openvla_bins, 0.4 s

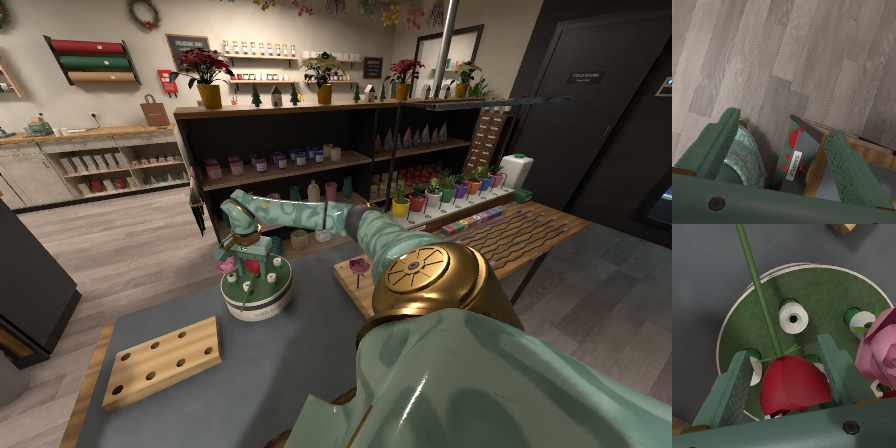R -235 139 639, -8 84 54, -98 -15 9, 55. L -398 342 -7, -29 90 33, -56 -44 70, 71. Base. Head -66 32. Camera 617, 0 -84 -54

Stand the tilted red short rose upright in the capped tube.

131 101 110 127 128 128 126 128 128 128 128 128 128 164 128 128 128 128 128
